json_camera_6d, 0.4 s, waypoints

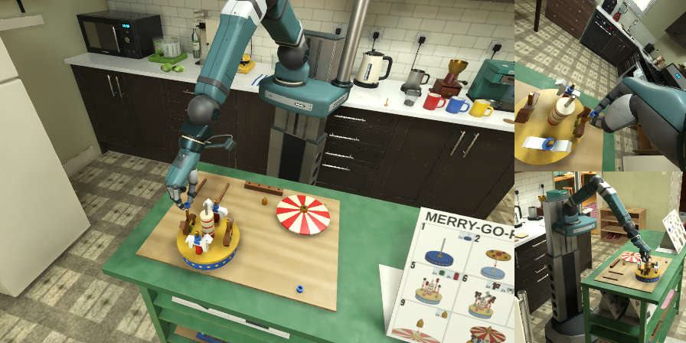R -183 79 690, -1 82 58, -56 48 -68, 2, tips 15 36 124, 16 60 126, 7 45 63. Base. Camera 1543, 5 -80 -60
{"arm": {"position": [-0.183, 0.079, 0.690], "rotation": [0.830, 0.327, -0.451, -0.557, 0.478, -0.679], "gripper": 0.002, "thumb": [0.015, 0.036, 0.124], "index": [0.016, 0.060, 0.126], "middle": [0.007, 0.045, 0.063]}, "base": [0.000, 0.000, 0.000]}

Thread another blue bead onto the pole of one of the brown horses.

{"arm": {"position": [-0.185, 0.089, 0.696], "rotation": [0.825, 0.333, -0.457, -0.565, 0.474, -0.675], "gripper": 0.000, "thumb": [0.016, 0.046, 0.121], "index": [0.018, 0.049, 0.123], "middle": [0.007, 0.045, 0.062]}, "base": [0.001, 0.000, 0.000]}
